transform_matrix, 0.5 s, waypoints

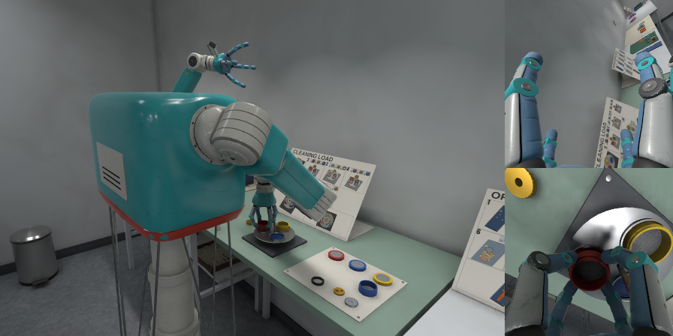R 371 10 57, -1 2 -100, -24 -97 -2, 42, tips 0 -27 123, 28 0 123, 0 29 123, -28 0 123. L 432 189 614, 37 -93 -7, -93 -37 5, 126, tips 0 73 123, 73 0 123, 0 -73 123, -73 0 123. Base. Camera -322 -720 532, 64 73 -26, 75 -66 0
right matrix: 0.972 -0.237 -0.005 0.371 -0.237 -0.971 0.017 0.010 -0.009 -0.015 -1.000 0.057; gripper: 0.042; thumb: 0.000 -0.027 0.123; index: 0.028 0.000 0.123; middle: 0.000 0.029 0.123; ring: -0.028 0.000 0.123
left matrix: 0.074 -0.927 0.368 0.432 -0.046 -0.371 -0.927 0.189 0.996 0.051 -0.070 0.614; gripper: 0.126; thumb: 0.000 0.073 0.123; index: 0.073 0.000 0.123; middle: 0.000 -0.073 0.123; ring: -0.073 0.000 0.123
base: 0.000 0.000 0.000

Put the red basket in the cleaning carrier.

right matrix: 0.972 -0.237 -0.005 0.370 -0.236 -0.971 0.018 0.011 -0.009 -0.017 -1.000 0.049; gripper: 0.047; thumb: 0.000 -0.030 0.123; index: 0.031 0.000 0.123; middle: 0.000 0.032 0.123; ring: -0.031 0.000 0.123
left matrix: 0.073 -0.927 0.368 0.433 -0.046 -0.372 -0.927 0.189 0.996 0.051 -0.070 0.614
